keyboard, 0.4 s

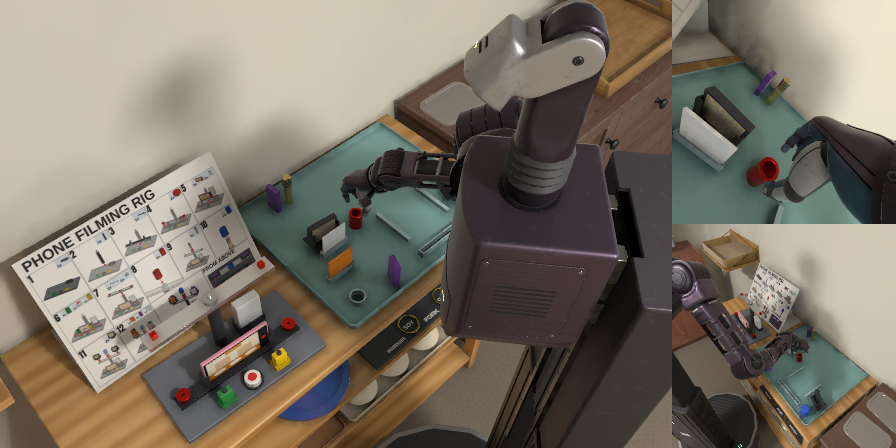R 35 1111 1010, 0 100 0, -67 0 74, 27, tips 12 12 105, 13 67 106, 5 37 62, -9 34 55, -18 33 50. Base. Camera 1184, -1 76 65, 100 1 0

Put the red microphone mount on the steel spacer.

> f21 k1 e1
